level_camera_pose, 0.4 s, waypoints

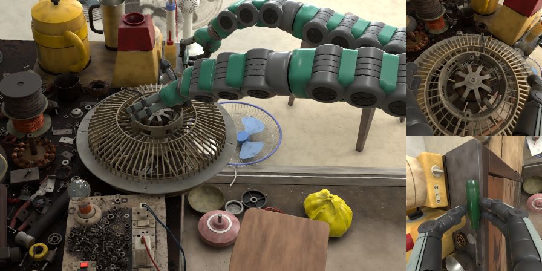R -22 1143 1636, -58 79 23, 81 59 1, 20, tips 0 -20 146, 12 16 146, -12 19 147. L -95 981 1210, -52 67 53, 71 0 70, 126, tips 0 93 134, 12 -92 135, -12 -92 135. Camera 1163, 2 67 74, 100 -3 0
R495786659442579523581559501020t500500500i500500500m500500500 L476745552448567553571500570126t500500500i500500500m500500500

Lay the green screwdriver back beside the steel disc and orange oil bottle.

R494786659442578523581559501026t500497499i500504500m500503500 L476745552448567553572501570126
